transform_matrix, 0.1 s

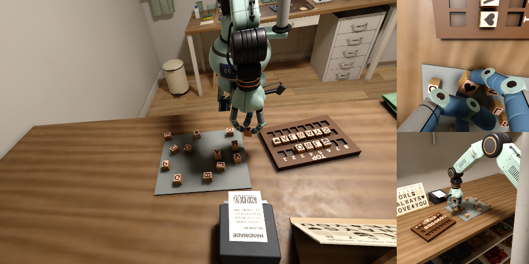R 551 154 907, 0 0 -100, 100 -7 0, 29, tips 0 28 103, 18 9 147, -18 9 148. Camera 1024 230 1356, -64 -35 -68, -32 93 -17
matrix: 0.071 0.997 -0.005 0.551 0.997 -0.071 0.000 0.154 0.000 -0.004 -1.000 0.907; gripper: 0.029; thumb: 0.000 0.028 0.103; index: 0.018 0.009 0.147; middle: -0.018 0.009 0.148

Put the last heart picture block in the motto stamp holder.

matrix: 0.302 0.953 -0.007 0.530 0.953 -0.302 0.004 0.212 0.002 -0.008 -1.000 0.910; gripper: 0.014; thumb: 0.000 0.028 0.102; index: 0.007 0.008 0.143; middle: -0.007 0.007 0.144
